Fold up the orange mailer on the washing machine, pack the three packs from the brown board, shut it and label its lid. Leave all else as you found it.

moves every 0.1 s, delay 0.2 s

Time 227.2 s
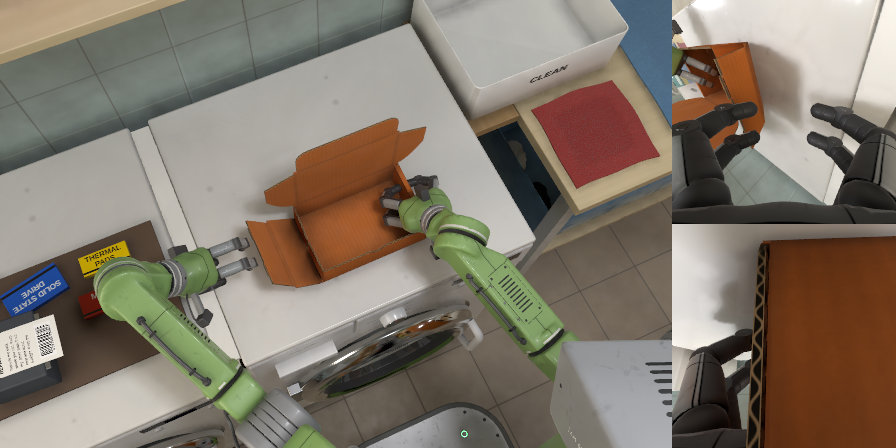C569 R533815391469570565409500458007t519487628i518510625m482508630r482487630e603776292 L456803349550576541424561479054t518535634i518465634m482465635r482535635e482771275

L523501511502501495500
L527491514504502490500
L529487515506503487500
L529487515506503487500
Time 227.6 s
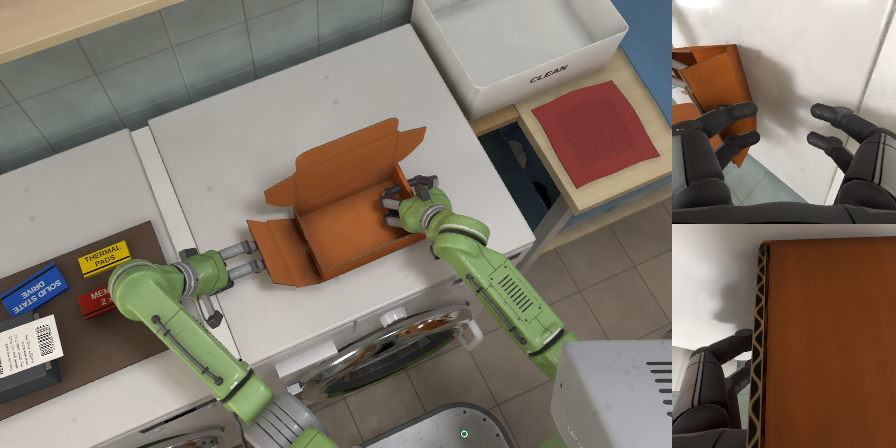C569 R533815391469570565409500458007t519487628i518510625m482508630r482487630e603776292 L461807351551575541425563479054t518535634i518465634m482465635r482535635e485774275

L530488515506503488500
L531489515505502489500
L530492514504502491500
L528494514503502493500
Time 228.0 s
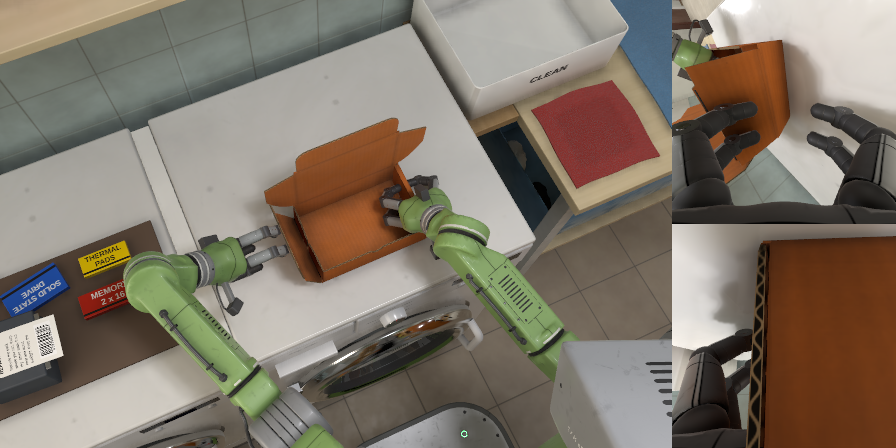C569 R533815391469570565409500458007t519487628i518510625m482508630r482487630e603776292 L473801357565561544436576488054t518535634i518465634m482465635r482535635e486773276

L525498512502501495500
L522501511501500497500
L519503509i500499501
L517504508500500501500
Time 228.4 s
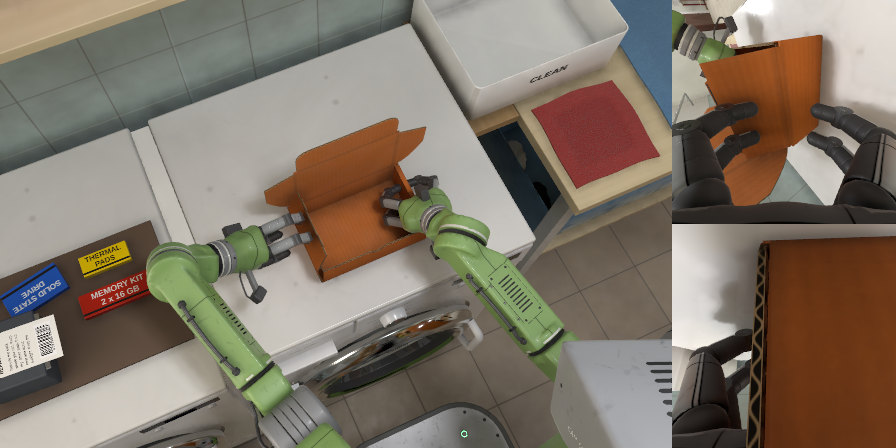C569 R533815391469570565409500458007t519487628i518510625m482508630r482487630e603776292 L485799362571553545443582492053t518535634i518466634m482465635r482535635e490775277

L513504506498499505500
L510504505496498510500
L508504504494496514500
L507505504492496517500i500498502
